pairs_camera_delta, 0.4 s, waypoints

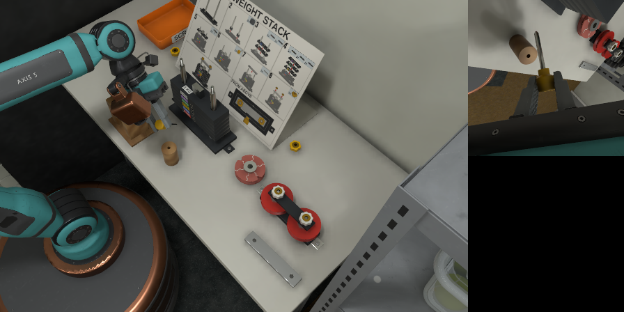R -177 -77 1047, 40 78 48, 90 -23 -37, 24. Camera 1001, 0 -52 -85

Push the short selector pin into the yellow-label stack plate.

position x=-4 y=+3 z=+32 rotation rx=+31.4 ry=+12.1 rz=+8.1 grip=-14
